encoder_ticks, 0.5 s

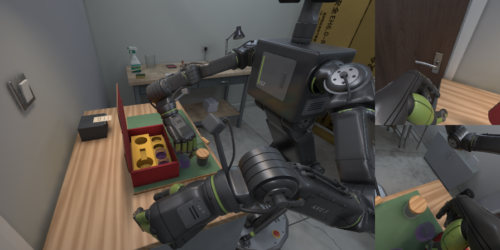R joints 73 7 -71 66 100 -81 -62, 473 75 84, 0 -1 -100, -44 90 -1, 29, tips 15 16 124, 15 77 125, 6 43 74, -10 40 66, -21 39 60. L joints 38 44 -12 93 55 -64 58, 620 312 184, 35 -66 -67, -88 -47 0, 14, tips 15 -26 124, 15 -67 125, 6 -44 75, -10 -40 66, -21 -39 59. Torso joints 451. Base. Camera 622 529 502, -27 -79 -54, -95 32 2
2883,2126,1244,2796,3186,1130,1340,29,15,16,124,15,77,125,6,43,74,-10,40,66,-21,39,60,2485,2549,1913,3107,2669,1319,2707,14,15,-26,124,15,-67,125,6,-44,75,-10,-40,66,-21,-39,59,451,0,0,2048

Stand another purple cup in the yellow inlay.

2877,2124,1242,2792,3184,1130,1331,29,15,16,124,15,77,125,6,43,73,-10,40,66,-21,39,60,2485,2549,1913,3107,2669,1319,2707,15,15,-27,125,15,-68,125,6,-44,75,-10,-40,66,-21,-39,59,451,0,0,2048
